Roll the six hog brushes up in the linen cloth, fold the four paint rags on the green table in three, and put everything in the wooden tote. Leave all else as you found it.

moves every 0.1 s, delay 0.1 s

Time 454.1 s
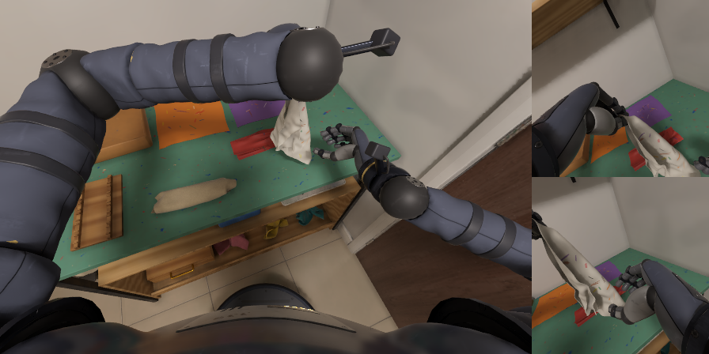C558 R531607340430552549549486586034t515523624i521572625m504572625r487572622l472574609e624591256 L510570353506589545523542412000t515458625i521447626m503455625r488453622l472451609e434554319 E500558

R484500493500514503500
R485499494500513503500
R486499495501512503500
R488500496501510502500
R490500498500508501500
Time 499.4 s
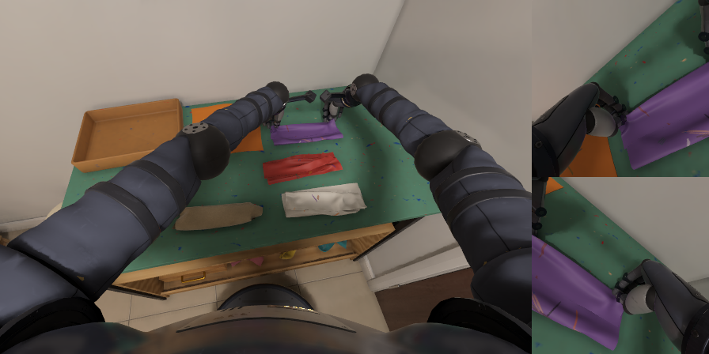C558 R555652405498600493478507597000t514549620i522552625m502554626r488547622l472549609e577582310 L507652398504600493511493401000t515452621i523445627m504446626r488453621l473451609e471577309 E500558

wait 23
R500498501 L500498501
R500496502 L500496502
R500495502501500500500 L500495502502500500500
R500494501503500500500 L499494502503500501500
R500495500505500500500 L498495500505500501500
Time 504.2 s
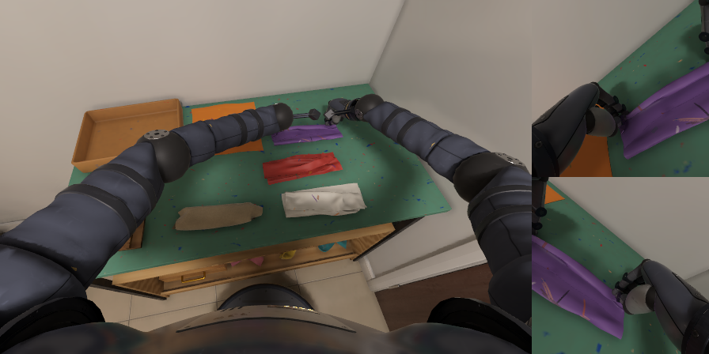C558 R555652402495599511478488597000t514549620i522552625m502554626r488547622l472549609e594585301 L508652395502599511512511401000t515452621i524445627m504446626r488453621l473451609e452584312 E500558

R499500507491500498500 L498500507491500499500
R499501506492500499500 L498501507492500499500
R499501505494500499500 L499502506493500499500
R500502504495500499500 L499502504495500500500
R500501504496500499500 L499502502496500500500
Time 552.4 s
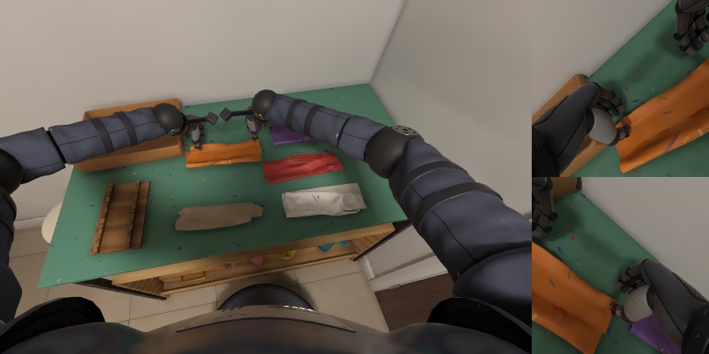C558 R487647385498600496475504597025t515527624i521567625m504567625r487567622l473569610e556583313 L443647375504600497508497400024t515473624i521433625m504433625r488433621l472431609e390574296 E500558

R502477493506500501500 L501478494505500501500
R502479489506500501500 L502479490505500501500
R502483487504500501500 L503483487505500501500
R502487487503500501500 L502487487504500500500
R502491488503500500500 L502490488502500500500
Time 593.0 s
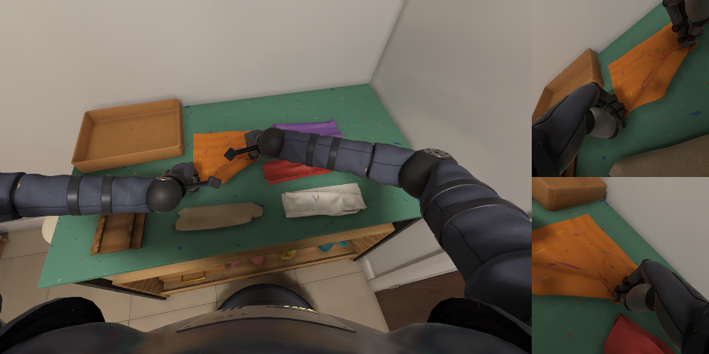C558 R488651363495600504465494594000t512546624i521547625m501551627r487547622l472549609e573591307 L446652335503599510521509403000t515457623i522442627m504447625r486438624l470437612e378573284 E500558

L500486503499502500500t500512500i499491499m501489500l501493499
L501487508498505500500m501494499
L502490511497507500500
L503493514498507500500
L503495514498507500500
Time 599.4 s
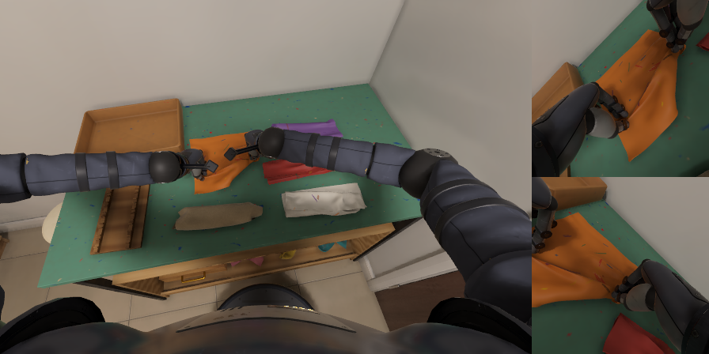C558 R488651363495600505465494594000t512546624i521547625m501551627r487547622l472549609e573591307 L448654347505600500499500400006t515463625i521445626m504438625r487451622l472448610e381571288 E500558

Lt500493499i499504499m500501500r500498500l500499500
Lt501484495i499509497m500504499l500497500
Lt503473488i498516493m500507497l500498500
Lt505464481i497522490m501509496
Lr500501500l500501500
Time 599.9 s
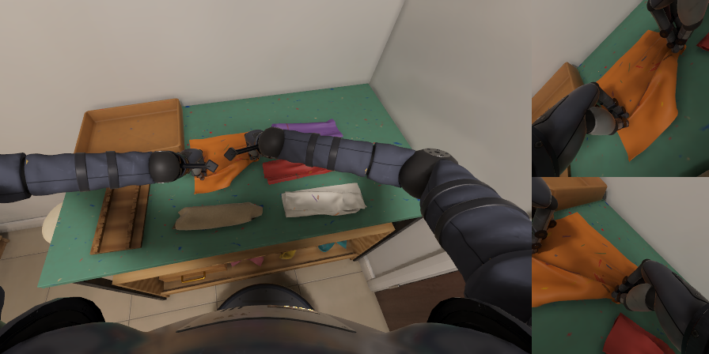C558 R488651363495600505466494594000t512546624i521547625m501551627r487547622l472549609e573591307 L448654347505600500499500400000t515460626i523448626m504442624r487451621l472449609e380571288 E500558

Lt505471485i494520491
Lm500507497
Lt506480489
hold
hold
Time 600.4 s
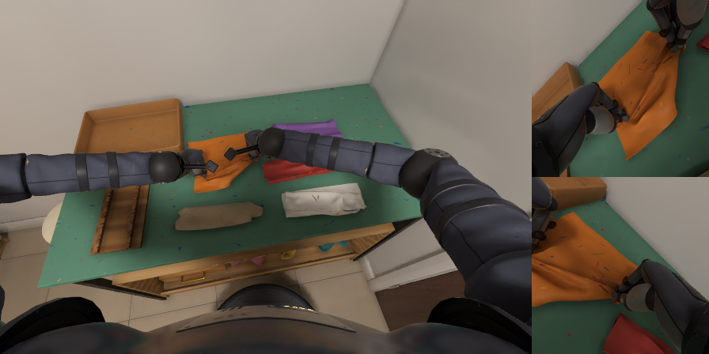C558 R488651363495600505465494594000t512546624i521547625m501551627r487547622l472549609e573591307 L448654347505600500499500400000t512445620i522455624m504441624r487452621l472450609e381571288 E500558

hold
R500499500 L499498501e500495502
R500497500 L499495502
R500495500 L499491504
R500493500 L499489505
R500492500 L499487506
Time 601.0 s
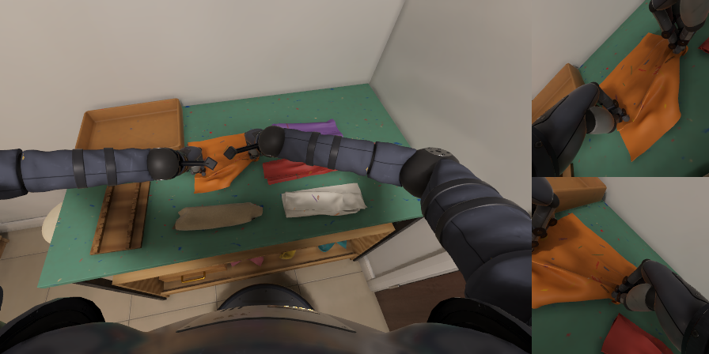C558 R488650363495600504466494594000t512546624i521547625m501551627r487547622l472549609e573590307 L447652348505600500499500400000t512445620i522455624m504441625r487452621l472450609e380569288 E500558

R500492500 L499488506501500500500
R500491501 L499488505502499500500
R499490501501501500500 L500488505502499500500t506484491i498510494m501507497r500498500l500498500
R499490501 L500488505503499501500t504492497i499505496m500504499
R499491501501500501500 L500489505504499501500t503500502i500501498m500502500
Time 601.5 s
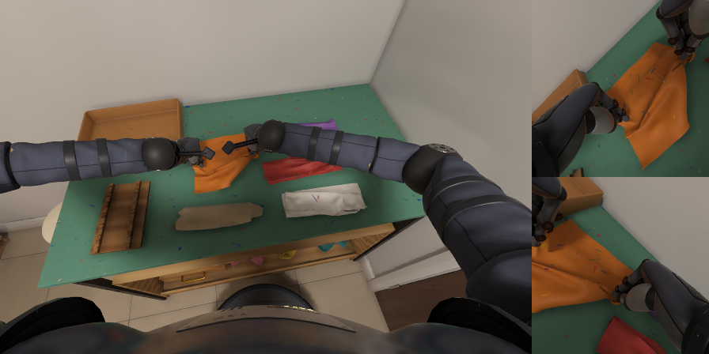C558 R488645363495600505466493594000t512546624i521547625m501551627r487547622l472549609e574588308 L447645351505600503500503400000t512445620i521455624m504441625r487451621l472449609e380566288 E500558

R500492502501501501500 L500491504503499500500t502508504i502496500m500500501
R500492502501501501500 L500492503503499500500i501496501
R499493501 L500493503503499501500i501498501
R499495500501500500500 L500495502502499501500m500500499
R500497500 L500497501t501507502i501498501
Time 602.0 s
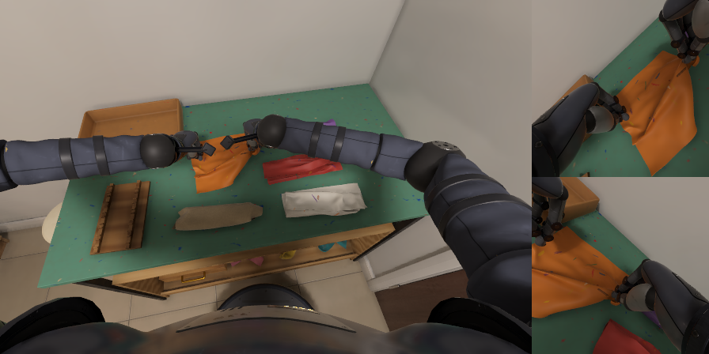C558 R487641364494600507467492594000t512546624i521547625m501551627r487547622l472549609e574587309 L447641354504600508502508400000t512446621i522453623m503440626r487450621l472448609e379566288 E500558

Li501498501
Lt500507502
Li501498501
R500500500 Lt500507503i502498501r500499500l500499500
L501502499499499500500t500513504i503493503m500497501r500494501l500494501
L502504497498498500500t500522504i502482503m500492500r500489500l499486501
L502506496498497500500t501523502i501479501m500488500r500480500l500483500e503500504
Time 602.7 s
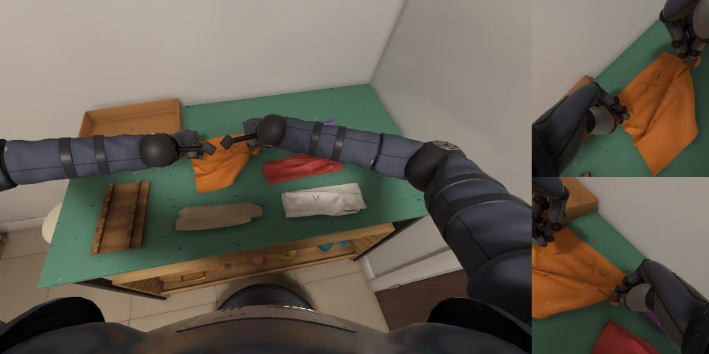C558 R487640364494600507467491594000t512546624i521547625m501551627r487547622l472549609e574587309 L447640354503600509503508400000t511451622i524452624m503439626r487448622l472446609e379566288 E500558

Re500497502 L503508495497497501500t501522501
L503508495497497501500t501514500i500488499m501495500r500488500l501492499
L503509495497497500500i499494500l501494500
L502509495497497500500t501503500i498497500
L502509496497498501500t501501500i497499500
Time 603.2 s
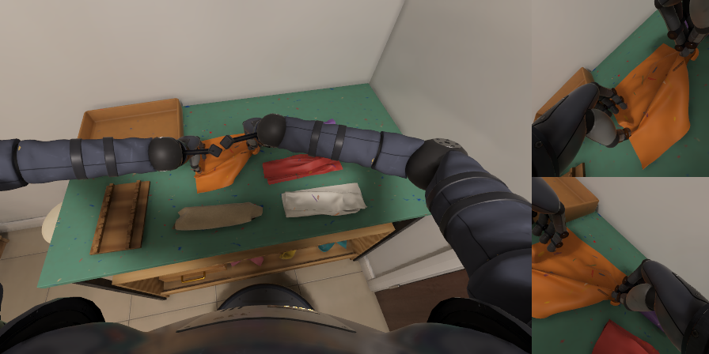C558 R487640364494600507467491594000t512546624i521547625m501551627r487547622l472549609e574586309 L448645351502600504508503400035t513478625i525428625m504427626r487427622l472428609e382567290 E500558

R500500500 L502510497
L501510497499499500500
L500510498t501500500i499500500
L500510499
L501510499
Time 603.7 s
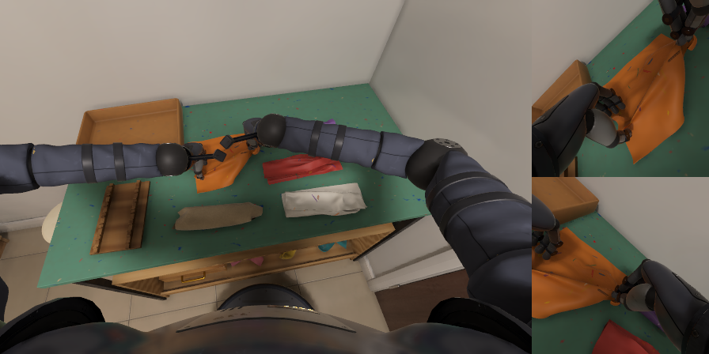C558 R487640364494600507467491594000t512546624i521547625m501551627r487547622l472549609e574586309 L449649349502600500511500401037t514479625i522427625m504427626r487427622l473425610e383570291 E500558

L501509499
L500507499
L500505499
L500503499
Lt501499500
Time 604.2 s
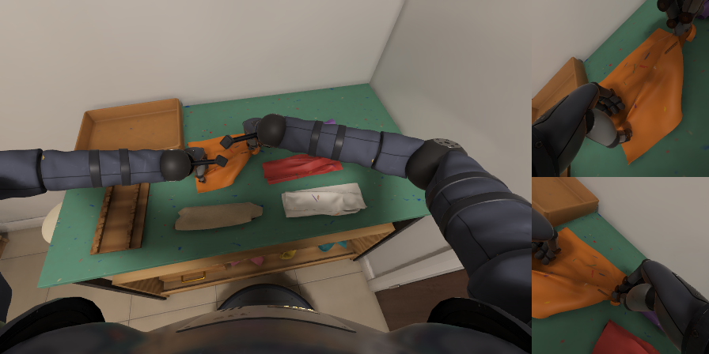C558 R487640364494600507467491594000t512546624i521547625m501551627r487547622l472549609e574586309 L449654349502600501511500401037t514479625i522427625m504428626r487427622l473425610e384572292 E500558

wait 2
Lt501494500i499508500m500506500r500505500l500504500
Li499509500
Li500504500r500505500
L500503499t500495500i500504500m500500499r500505500l500505500
Lt500495499m500503499r500506500l500507500
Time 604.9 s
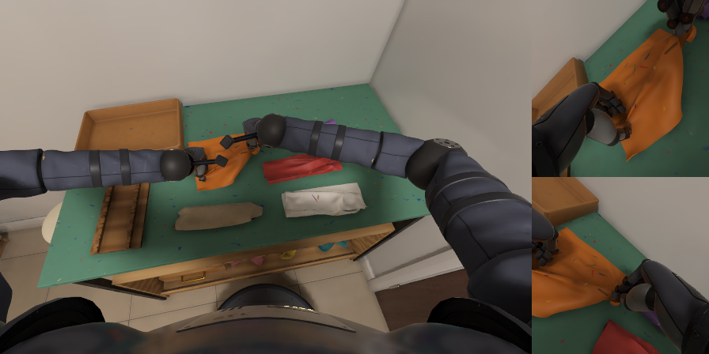C558 R487640364494600507467491594000t512546624i521547625m501551627r487547622l472549609e574586309 L449654349502600501511501401027t515474625i521435625m504429626r487432622l473429610e384572292 E500558

Lt501483495i500509498m500506498
Lt503472489i499514495m500510497r500504500l500505500
Lt504470488i499515494m501510497r500503500
Lt502483493i500510497l500502500
Lt502489496i500508498m500503500r500502500l500502500
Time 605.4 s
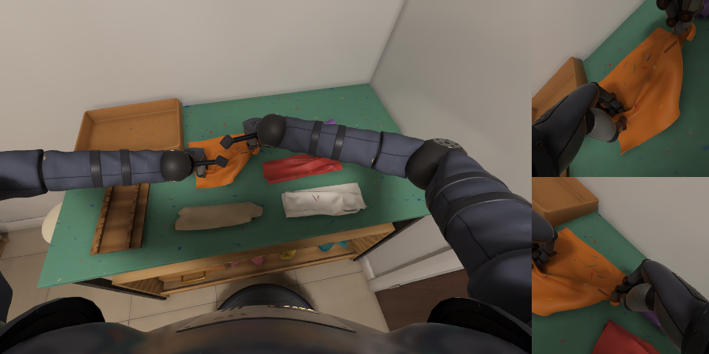C558 R487640364494600507467491594000t512546624i521547625m501551627r487547622l472549609e574586309 L449655349502600500511500401001t516456619i520443623m504438623r487438622l472437610e384572291 E500558

Lt501493498i500508498r500503500l500503500
Lt501498500i499506499m500500501r500504500l500503500
Lt500501501i500504499m500500501l500503500
Lt500503502i500503500m500499501r500503500
Lt500504502i500502500m500499501l500502500
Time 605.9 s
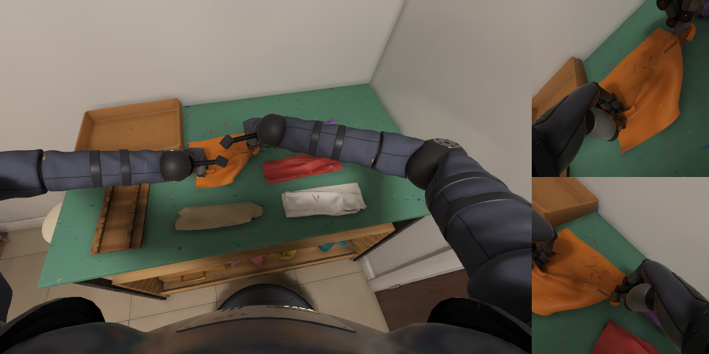C558 R487640364494600507467491594000t512546624i521547625m501551627r487547622l472549609e574586309 L449655349502600501511500401000t515457621i521443624m504440623r487443622l472441610e384572292 E500558

Lt500505502i500501500
Lr500501500l500502500
Lt500504501
Lt500498500i500502500m500500501
L500501499t501488496i500507498m500503500
L500500499t503477490i499512495m500506498
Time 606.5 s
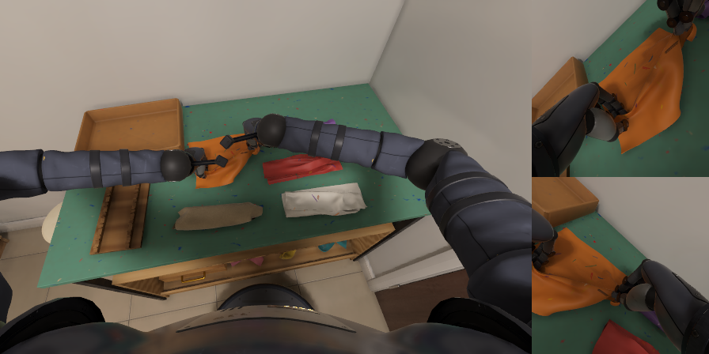C558 R487640364494600507467491594000t512546624i521547625m501551627r487547622l472549609e574586309 L449654349502600501511501401004t515461623i521444625m504440624r487445622l472444610e384572292 E500558

Lt503475488i499514494m500508497r500501500l500501500
Lr500502500
Li499515494
Lt504477488i499516493m500505498r500502500l500501500
Lt504476488i499517493l500502500
hold
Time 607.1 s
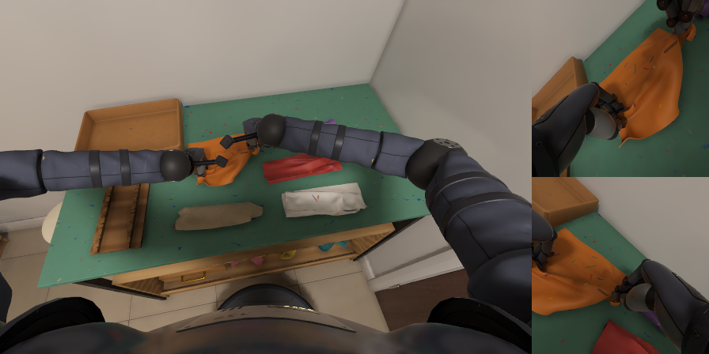C558 R487640364494600507467491594000t512546624i521547625m501551627r487547622l472549609e574586309 L449654349502600500511500401000t515457622i521444625m504445623r487447622l472445610e384572292 E500558

Lm501505498r500501500
hold
L501500500i497518493
hold
L501499500t503476488m500505498r500501500
L500497501500501500500t503476488l501501500e500495502
L499493502500502500500m500506498
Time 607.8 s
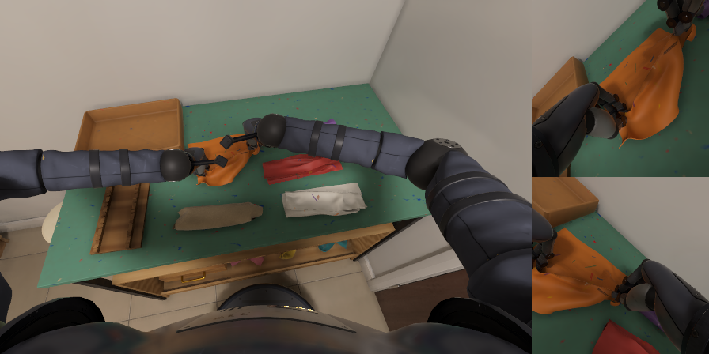C558 R487640364494600507467491594000t512546624i521547625m501551627r487547622l472549609e574586309 L449654349502600500511500401000t516456622i525445625m504446623r487449622l472447610e384572292 E500558

L499490503500502499500r500501500
L499489504500502499500t503476488i495518492l500501500
L499488504501503500500
L499488504502503500500r500501500
L498488504502502499500i490516493m501507497l500501500
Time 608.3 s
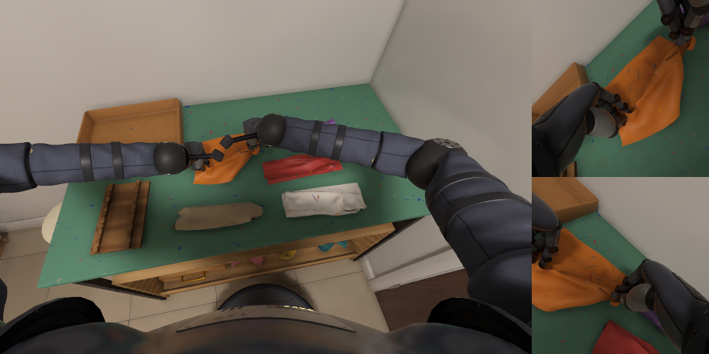C558 R487640364494600507467491594000t512546624i521547625m501551627r487547622l472549609e574586309 L449649350502600501507501400000t517453622i530447625m504446624r487450622l473448610e383568291 E500558

L498488504502502499500
L499489503503502500500
L499490503503501500500i497521491m500507497
L498491503503501500500
L498492503503501500500
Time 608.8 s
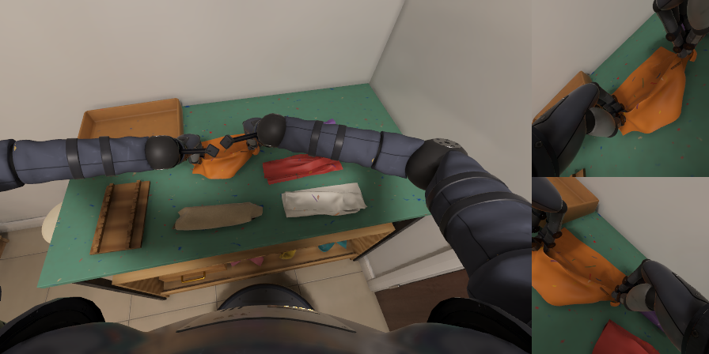C558 R487640364494600507467491594000t512546624i521547625m501551627r487547622l472549609e574586309 L448643353503600506503505400000t514452621i521443626m504446624r487451622l472449610e380566289 E500558

L499494502
L499496502502500500500
L500498501t506478488
L500499500
hold
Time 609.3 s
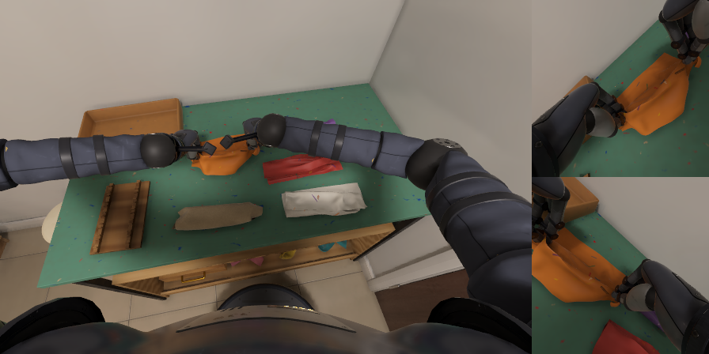C558 R487640364494600507467491594000t512546624i521547625m501551627r487547622l472549609e574586309 L447640354503599510502510400000t513452621i520443626m503446624r487451622l472449610e379565288 E500558

hold
R500495502501500500500 L499495502
R500490504 L498490505501499500500e499492501
R500486505502500501500 L497486507503498501500
R499483505503500501500 L497484508503498501500
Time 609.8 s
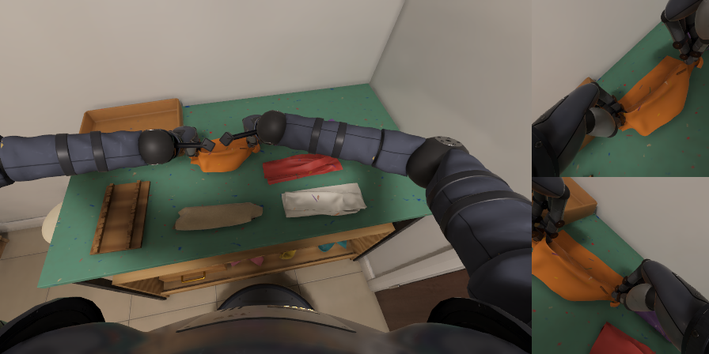C558 R487638365494599508467490594000t512546624i521547625m501551627r487547622l472549609e574585310 L447638355503599510503510401000t513452621i520443626m503446624r487451622l472449610e379564288 E500558

R499481506503500500500 L498482509503499501500
R499480506503500500500 L498481509503499501500
R499481506504500500500 L498480508503499501500
R499481506504500500500 L498479507503499501500
R499480506503500501500 L498480507504500501500
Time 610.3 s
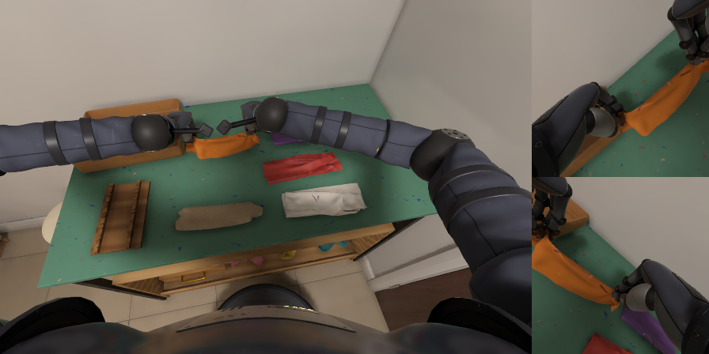C558 R487628368493599514467484593000t512546624i521547625m501551627r487547622l472549609e575582311 L445628360501599516505516401000t513453621i520443626m503446624r487451622l472449610e379561288 E500558

R499479505503500501500e501489504 L499480507504500500500e498491500
R499479505504500501500e501489504 L499479506503500500500
R499480505504500501500e501491503 L499480506503500501500
R500480505503501500500 L499480506504500501500
R499479505504500500500 L499479505504500501500
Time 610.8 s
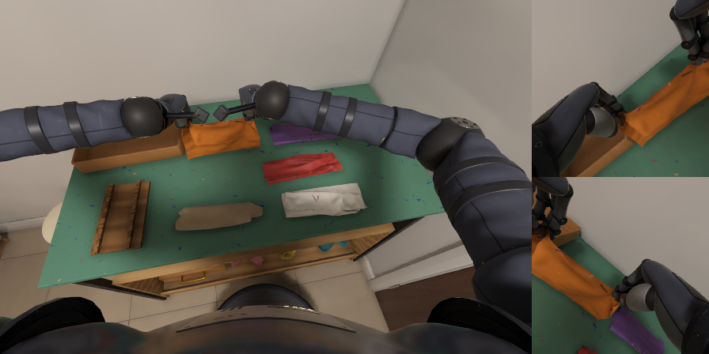C558 R486616372491597522468477592000t512546624i521547625m501551627r487547622l472549609e575577313 L444616364500597523505523403000t513453621i520443626m503446624r487451622l472449610e378556288 E500558

R498479505504500501500 L498479505504500501500
R499480505504500501500 L499480505504500501500
R499480504504500501500 L499480504504500501500
R500481504503500501500 L499481503503500501500
R500484503503500501500 L500484503503500500500
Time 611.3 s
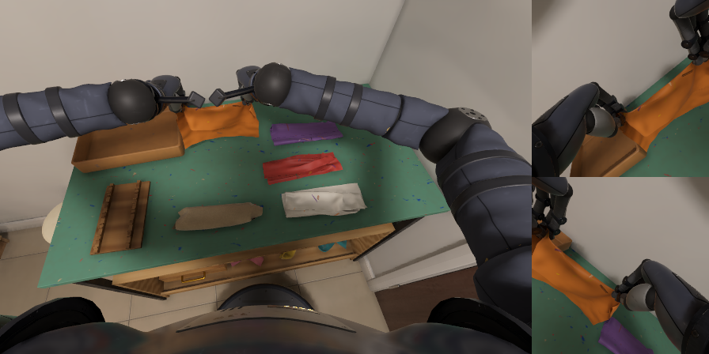C558 R485604375490595529468470590000t512546624i521547625m501551627r487547622l472549609e575573314 L443604367498595530505530405000t513453621i519443626m503446624r487451622l472449610e377553287 E500558

R499486502503500500500 L500486502503500500500
R499488502502500500500 L500488501e499493500
R499491502e500493502 L500491501502500500500
R500495501501500500500 L500495501
L500499500
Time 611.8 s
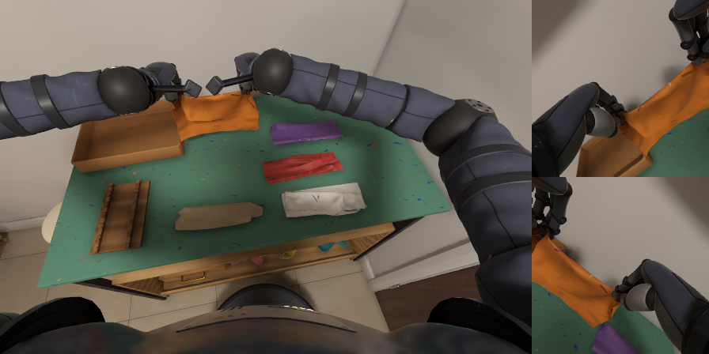C558 R485598376489594532468466589000t512546624i521547624m501551627r487547622l472549609e575570315 L443598368498594534504534406000t513453621i519443626m503446624r487451622l472449610e376550287 E500558

hold
hold
hold
hold
hold
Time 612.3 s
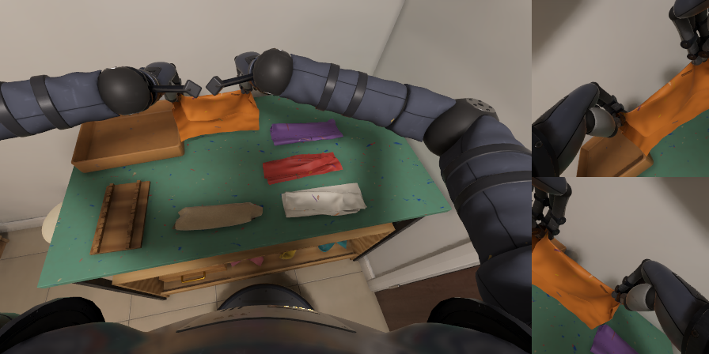C558 R485597377489594533468466588000t512546624i521547624m501551627r487547622l472549609e575569315 L443598368498594534505535406000t513453621i519443626m503446624r487451622l472449610e376550287 E500558

hold
hold
hold
hold
hold
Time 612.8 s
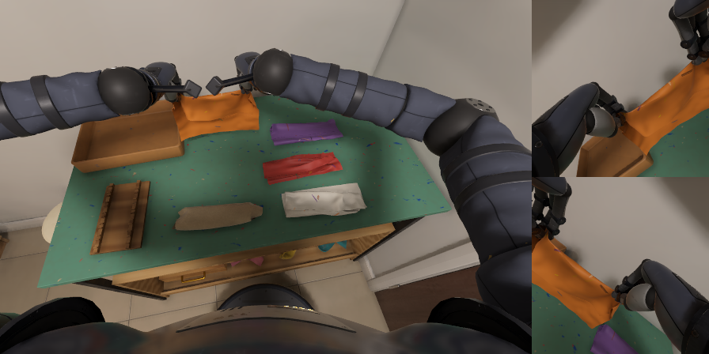C558 R485598377490594533468466588000t512546624i521547624m501551627r487547622l472549609e575569315 L443598368498594534505535406000t513453621i519443626m503446624r487451622l472449610e376550287 E500558

hold
B498500499
B491500494
B478500488
B465500484
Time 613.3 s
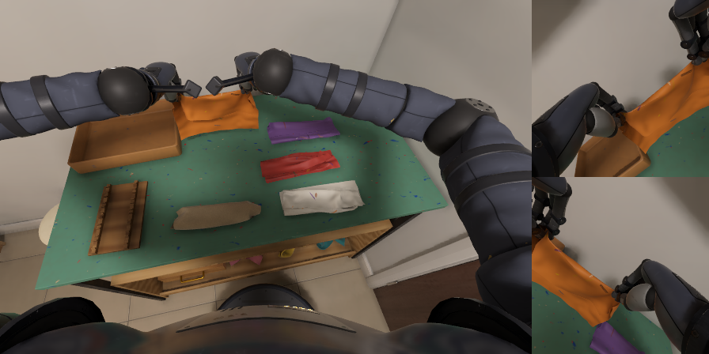C558 R485598376490594532468466589000t512546624i521547625m501551627r487547622l472549609e576569314 L443598368498594534505534406000t513453621i519443626m503446624r487451622l472449610e377550286 E500558

B454500481
R500496494 B446500475
R500498497 L500498498 B441501470
B440501467
B442501468
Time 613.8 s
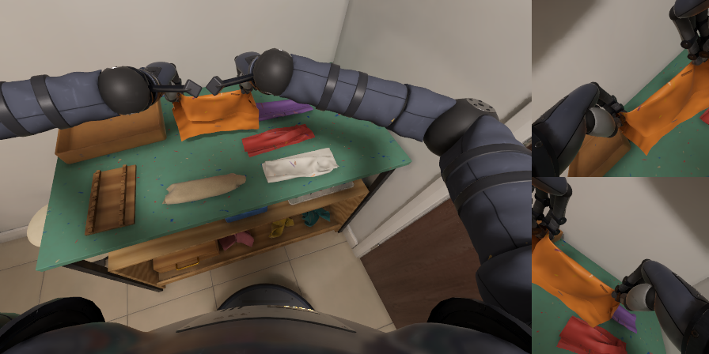C558 R485597377490594533468466588000t512546624i521547624m501551627r487547622l472549609e574569320 L443598369498594535505535406000t513453621i519443626m503446624r487451622l472449610e375550289 E500558

B447500471
B454500475
B465499480
B478499487
R499503504 L499503503 B491499494
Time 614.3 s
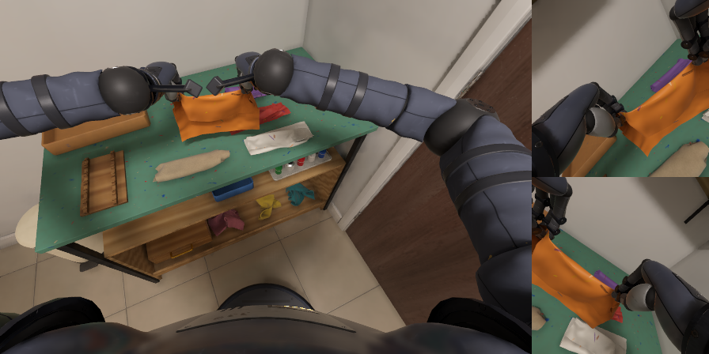C557 R485597377489594533468465588000t512546624i521547624m501551627r487547622l472549609e575570318 L443597369498594535505535406000t513453621i519443627m503446624r487451622l472449610e376550289 E500558

B499499502
R499502503 B501499511
B501499521
L499498497 B500499532
R498498498 L498498498 B500499541
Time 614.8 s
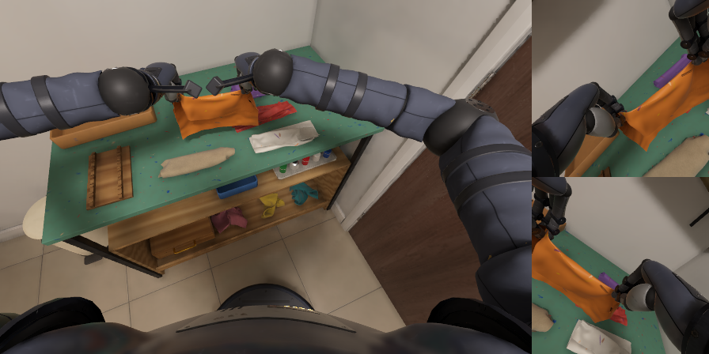C558 R485598377489594533468466588000t512546624i521547624m501551627r487547622l472549609e576569314 L443598368498594534505534406000t513453621i519443627m503446624r487451622l472449610e377550288 E500558

B500499549
B500499557
L499500500 B500499564
R499500499 B500499569
B500499573
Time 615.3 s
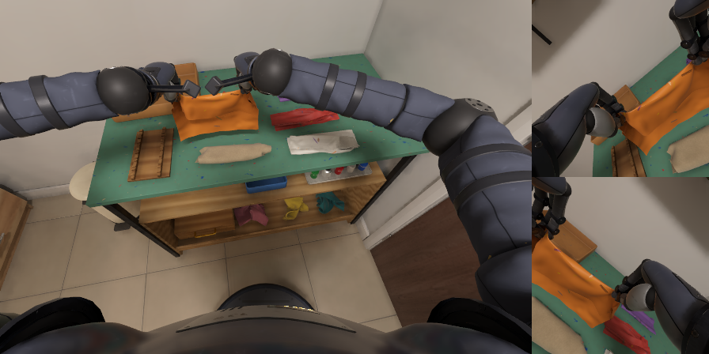C558 R484598377489594533468466588000t512546624i521547624m501551627r487547622l472549609e577569313 L443598368498594534505534406000t513453621i519443626m503446624r487451622l472449610e378550289 E500558

B500499576
B500499578
L500500499 B500499579
R500499499 B500499579
B500499577
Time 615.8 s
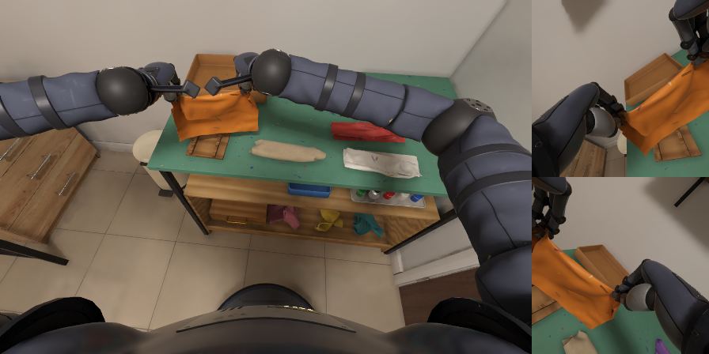C558 R484598377490594533468466588000t512546624i521547624m501551627r487547622l472549609e578570313 L442598368498594534505535406000t513453621i519443627m503446624r487451622l472449610e378550290 E500558

B500499574
B501499571
L501500500 B501499566
B500499559
R501500500 B500499552
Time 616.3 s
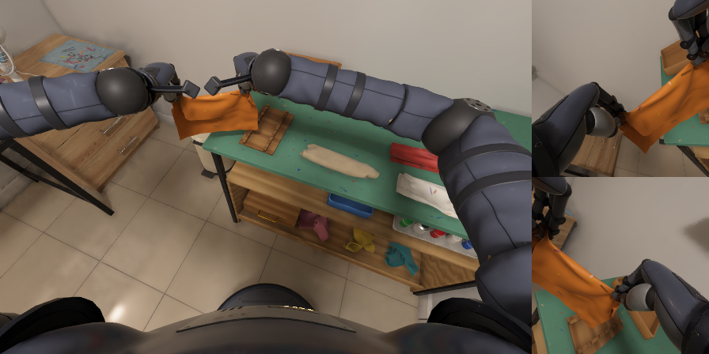C558 R484598376490594533468466588000t512546624i521547625m501551627r487547622l472549609e575569315 L443598368498594534505535406000t513453621i519443627m503446624r487451622l472449610e376550286 E500558

L501499499 B501499544
R502500500 L502499500 B501499536
Lr500501500 B500499527
R502500500 B500499518
R502499499 L502499500
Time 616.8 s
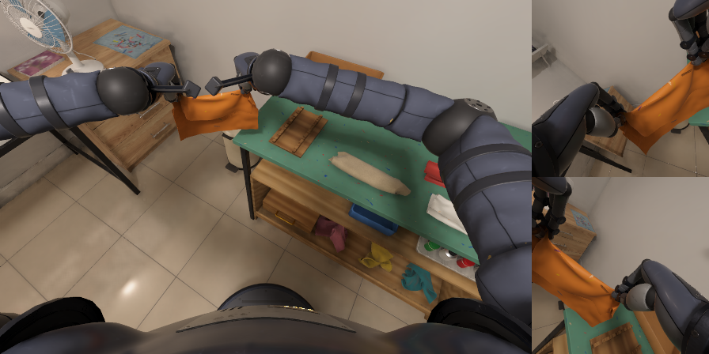C558 R485598377490594533468466588000t512546624i521547625m501551627r487547622l472549609e576570314 L443598368498594534505535406000t513453621i519443627m503446624r487451622l472449610e377550287 E500558

R502499500500500501500 B506499496
R501500500 B517498483
B530498474
R503503506 L503504506499500501500 B541498470
R501503505 B550498462
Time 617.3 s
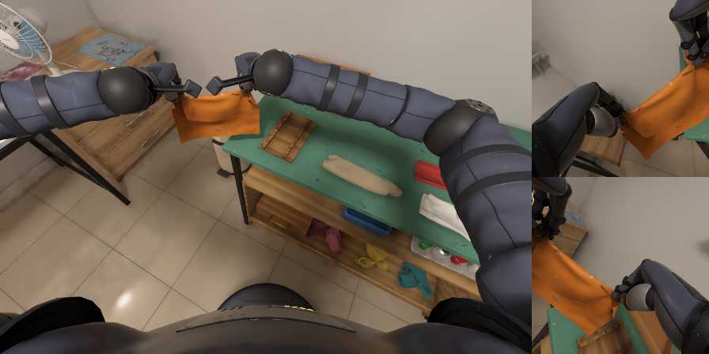C558 R485597377489594533469465588000t512546624i521547625m501551627r487547622l472549609e574570315 L443597369498594535504535406000t513453621i519443627m503446624r487452622l472449610e375550284 E500558

L500501502 B556497453
B559497449
R503500500 L503499500 B560498449
B557498451
B550499455
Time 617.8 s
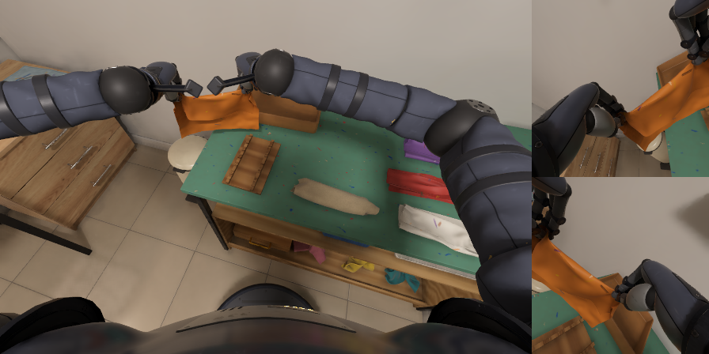C558 R485598377489594533469466589000t512546624i521547625m501551627r487547622l472549609e574570313 L443598369497594534504534406000t513453621i519443627m503445624r487452622l472449610e375550281 E500558

B541499464
R499497496 B530500474
B517500486
R498497496 L498498496
hold
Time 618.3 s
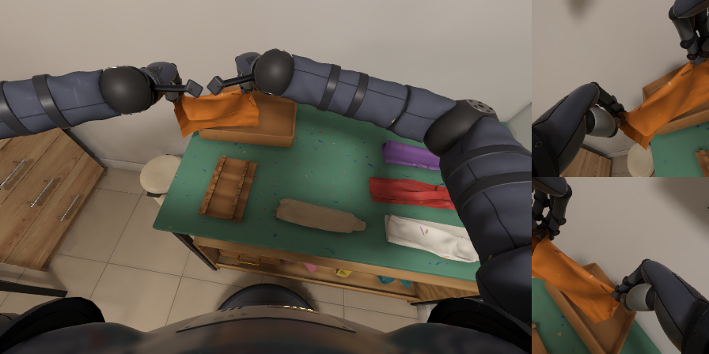C558 R485598376489594532469466589000t512546624i521547625m501551627r487547622l472549609e575570313 L443598368497594534504534406000t513453621i519443627m503445624r487452622l472449610e376550286 E500558

L498498496
hold
hold
hold
hold
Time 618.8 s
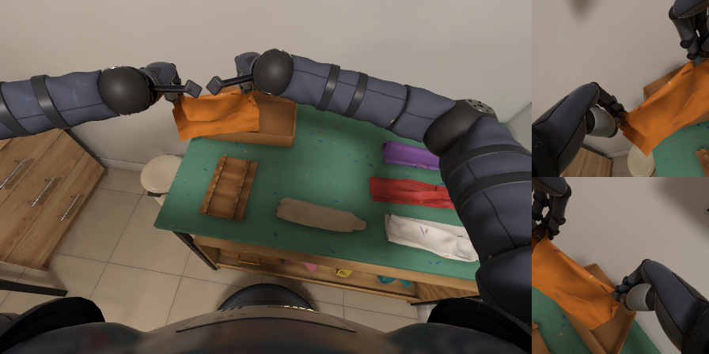C558 R485598377489594533469466588000t512546624i521547625m501551627r487547622l472549609e575570315 L443598368497594534504534406000t513453621i519443627m503445624r487452622l472449610e376550286 E500558

hold
hold
hold
hold
hold
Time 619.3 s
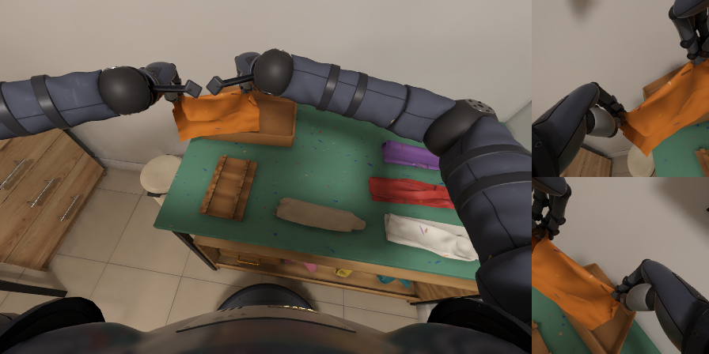C558 R485598377489594533469466588000t512546624i521547625m501551627r487547622l472549609e575570315 L443598368497594534504534406000t513453621i519443627m503445624r487452622l472449610e376550287 E500558

Re500501501 Le500502500
R500499500 L500499500
R500499500e500504501 L500499500e499505499
Re500506501 Le499507499
Re499507502 Le499508499
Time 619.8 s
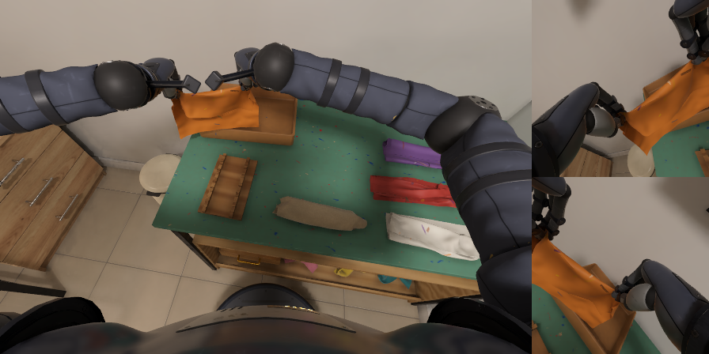C558 R485595377489594533469466588000t512546624i521547625m501551627r487547622l472549609e575568315 L443595368497594534504534406000t513453621i519443627m503445624r487452622l472449610e376548287 E500558

R500498500e499507502 L500498500e500508499
Re499508502 Le500510499
Re499508502 Le500511499
Re499508502 Le500511499
Re499508502 Le500511499
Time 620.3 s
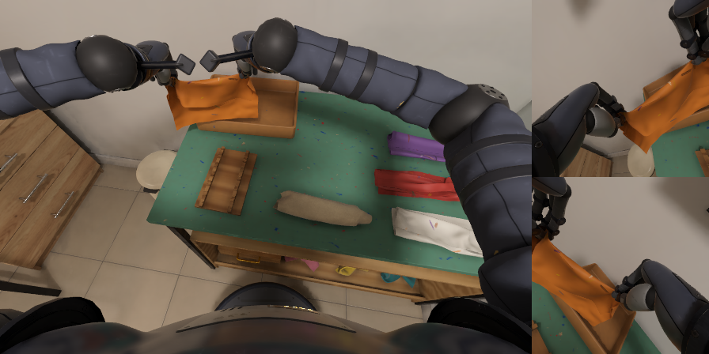C558 R485586377489594533469466588000t512546624i521547625m501551627r487547622l472549609e575564316 L443586368497594534504534406000t513453621i519443627m503445624r487452622l472449610e376546286 E500558

Re499508502 Le500511499
Re499509502 Le501512499
Re498510502 Le501513500
Re498509502 Le501513500
Re498509501 Le501512500
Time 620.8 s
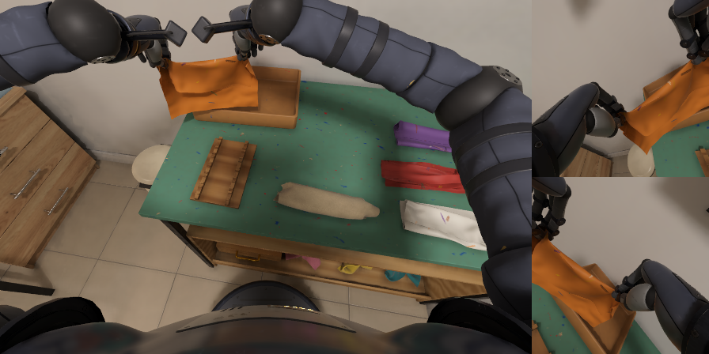C558 R485574377489594533469466588000t512546624i521547625m501551627r487547622l472549609e574556317 L443574368497594534504534406000t513453621i519443627m503445624r487452622l472449610e376540286 E500558

Re498508501 Le501511500
Re498508501 Le501510500
R500501500e498507501 Le501510500
Re498507501 Le502510500
Re498506501 L500501500e501508500
